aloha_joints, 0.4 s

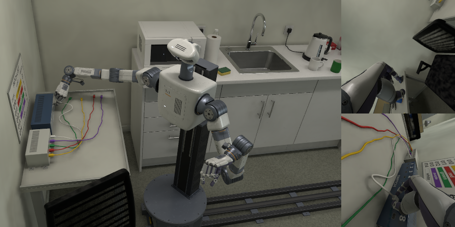R joints -6 68 27 42 108 -76 -129, 387 -776 58, 46 -30 -84, 57 82 2, 7, tips 15 32 124, 16 62 126, 7 45 62, -10 43 56, -22 41 51. L joints 6 32 56 134 70 -97 -43, 399 451 277, 58 22 -78, -73 56 -39, 15, tips 15 -26 124, 15 -69 125, 6 -44 74, -10 -41 66, -22 -39 59. Torso joints 659. Base. Camera 1280 930 1303, -63 -52 -57, -68 73 8
[0.096, 0.551, 0.980, 2.345, 1.223, -1.686, -0.751, 0.16, 0.015, -0.026, 0.124, 0.015, -0.069, 0.125, 0.006, -0.044, 0.074, -0.010, -0.041, 0.066, -0.022, -0.039, 0.059, -0.101, 1.180, 0.479, 0.725, 1.891, -1.321, -2.249, 0.07, 0.015, 0.032, 0.124, 0.016, 0.062, 0.126, 0.007, 0.045, 0.062, -0.010, 0.043, 0.056, -0.022, 0.041, 0.051, 0.659, 0.000, 0.000, 0.000]

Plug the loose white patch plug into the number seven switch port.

[0.096, 0.551, 0.980, 2.345, 1.223, -1.686, -0.751, 0.16, 0.015, -0.026, 0.124, 0.015, -0.069, 0.125, 0.006, -0.044, 0.074, -0.010, -0.041, 0.066, -0.021, -0.039, 0.059, -0.101, 1.181, 0.479, 0.725, 1.891, -1.321, -2.249, 0.13, 0.015, 0.027, 0.124, 0.015, 0.067, 0.126, 0.007, 0.044, 0.070, -0.010, 0.041, 0.062, -0.022, 0.040, 0.057, 0.659, 0.000, 0.000, 0.000]
